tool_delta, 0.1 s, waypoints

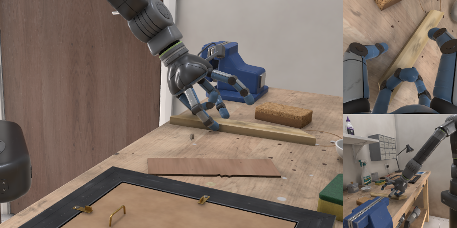R 111 312 1024, 60 77 -23, -35 0 -94, 67, tips 0 -41 146, 77 0 146, 0 42 147, 21 0 94. Camera 329, 1 29 96, 100 -4 0

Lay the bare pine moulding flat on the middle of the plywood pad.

R509507505500501500500t500500500i501500500m500499500r500500500
